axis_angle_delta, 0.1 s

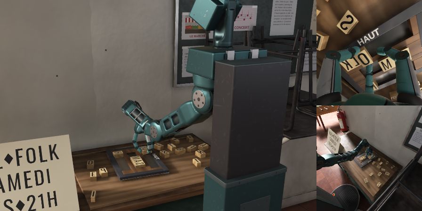R 609 -5 71, -13 -10 -99, -40 92 -4, 50, tips 0 -35 152, 26 15 151, -31 18 152. Base. Camera -847 669 765, 86 -43 -28, -45 -89 1

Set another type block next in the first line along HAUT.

position: 0.1 0.0 -1.0; rotation: 0.04 -0.16 0.99 0.6; gripper: 3.6; thumb: 0.0 0.3 -0.1; index: 0.0 0.0 0.0; middle: 0.5 -0.2 -0.1
base: 0.0 0.0 0.0
